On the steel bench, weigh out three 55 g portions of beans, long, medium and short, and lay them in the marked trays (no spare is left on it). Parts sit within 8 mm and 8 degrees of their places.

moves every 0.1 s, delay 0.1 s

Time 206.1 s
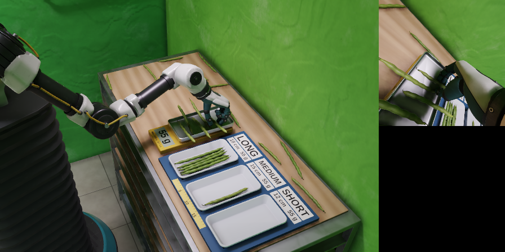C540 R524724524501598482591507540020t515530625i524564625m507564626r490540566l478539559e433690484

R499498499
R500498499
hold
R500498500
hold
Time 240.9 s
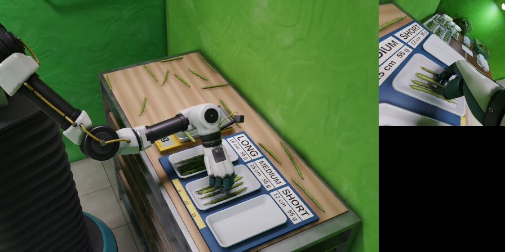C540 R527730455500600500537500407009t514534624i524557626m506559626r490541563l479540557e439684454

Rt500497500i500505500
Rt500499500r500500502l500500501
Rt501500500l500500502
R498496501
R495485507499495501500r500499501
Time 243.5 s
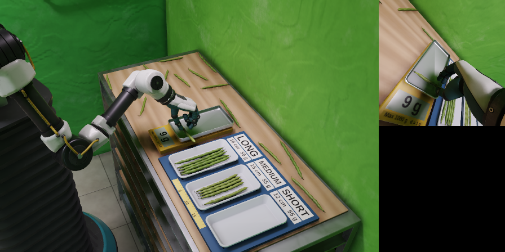C540 R498719512507599485592500539016t515531624i524562625m506562626r491540566l478539559e415701462

R499511500
R499508500
R499504501
hold
hold
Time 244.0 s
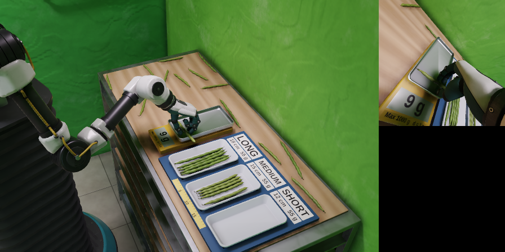C540 R498725512506599485591501541020t515529624i524564625m506564626r491540566l478539559e414701461

R499498500
Rt500506500i500495500m500494500
hold
Ri500494500m500494500
Rt500505500i500494500m500494500
Rt500505500i500494500m500494499
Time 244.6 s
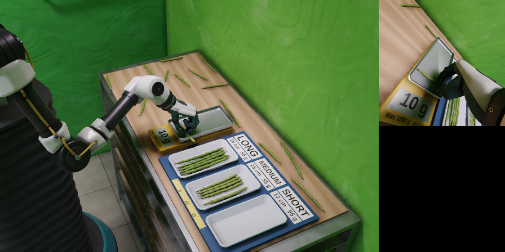C540 R498725512506599485591501541010t515534624i524559626m506558626r491540566l478539559e414701461

Rt500501500i500497500m500498499
R499497499500499500500t500504498i499499499m500498498r500500499l501500499
R502488495500494501500r500501498
R506479489500488503500l500500498
R510483480499480505500r499501498
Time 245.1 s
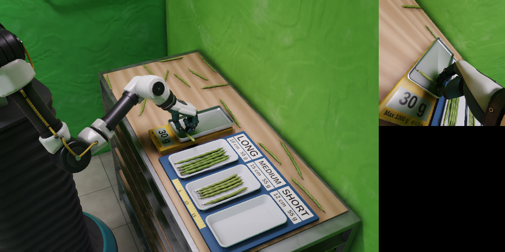C540 R498723511506599485590501544007t515534625i524557626m506556625r491540565l479539559e416700458

R513491473498473507500
R515496470497470509500
R516498469496468509500
R516499469496467508500
R516500469495468507500
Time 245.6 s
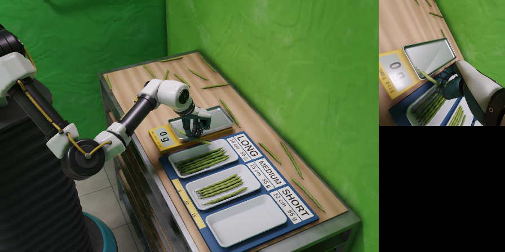C540 R506719497501598481558515580007t515535624i524557626m506556625r490541563l478539557e434678432

R516500469493468506500
R516501469492468505500
R515501470492468504500
R514502471492468503500
R512502473492471502500
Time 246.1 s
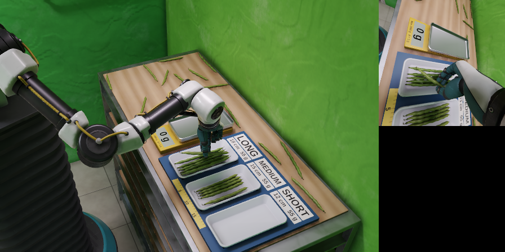C540 R515720479505595470501530595007t515535624i524557626m506556625r490541563l478539557e444670437

R509503477492475501500
R506505482494481500500
R504507487496487499500
R502505493497493499500
hold
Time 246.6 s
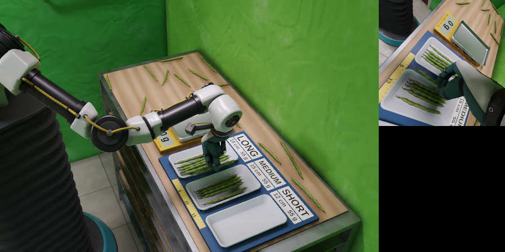C540 R521723467517592464462540583007t515535624i524557626m506556625r490541563l478539557e448671448

hold
R498498500500500500500
hold
hold
R503499491500499500500
R509500478499498501500
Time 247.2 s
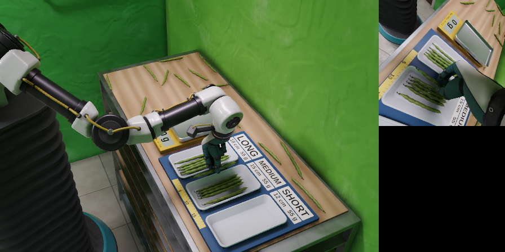C540 R521724466517591463460541582007t515535624i524557626m506556625r490541563l478539557e449670449

R513501472499498501500
R513503472499498501500
R509506478499498501500
R504509489
R499508496500499500500
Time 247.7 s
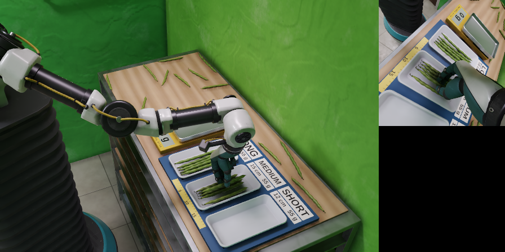C540 R528727453516592463457540581007t515535624i524557626m506556625r490541563l478539557e457661460

hold
hold
hold
hold
hold
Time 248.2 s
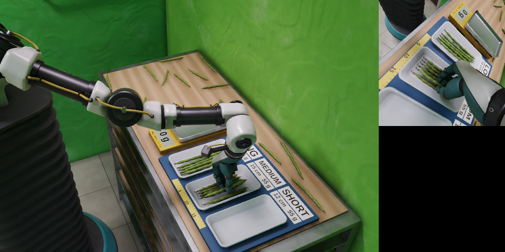C540 R529729452516592463456540580007t515535624i524557626m506556625r490541563l478539557e458659462

Rt500503500m500499500
Rt500501500i500499500
Rt500499500i500501500m500501500
Rt500497500i500504500m500503500
Rt500496500i500504500m500504500
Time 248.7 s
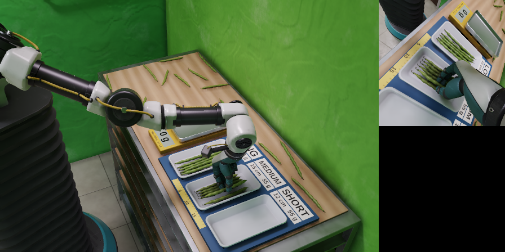C540 R529729452517592463456540580010t515533625i524558626m506558626r490541563l478539557e458659462

Rt500498500
hold
Ri500502500
R497496500i500503500
R497489500
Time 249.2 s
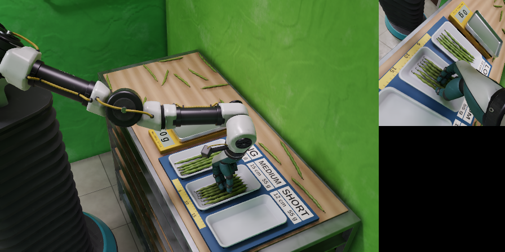C540 R529729452516592463456540580015t515531625i523561625m506561626r490541563l478539557e458659462

R496481501m500502499r500500501l500500501
R496473500r500500502
R496468499i500499500m500501500l500500502
R496468500l501500501
R496473500r500499501l501500501
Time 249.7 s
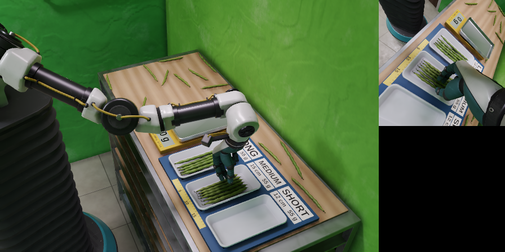C540 R529716452517591463456540580016t515531625i524562625m506562625r490541565l478539559e455661453

R497484500
hold
Rr500500501
hold
hold
hold
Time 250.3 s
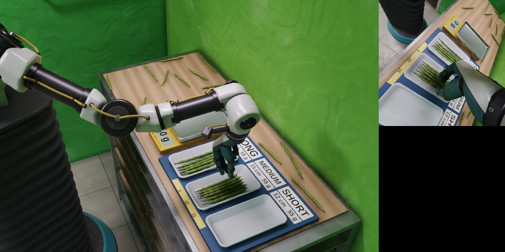C540 R529712452517592463456540580016t515531625i524562625m506562626r490540566l479539559e455660452

R496497500
hold
R496498500
hold
hold
hold
